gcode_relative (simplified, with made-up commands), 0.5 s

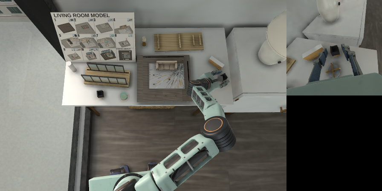R 533 -551 49, 32 -76 -56, -92 -39 0, 58. Base. Camera 172 -62 1172, 27 -3 -96, -12 -99 0

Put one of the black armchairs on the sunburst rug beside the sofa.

G91 G1 X3.8 Y-9.9 Z-20.2 A0.0 B0.0 C-0.5 S38.2
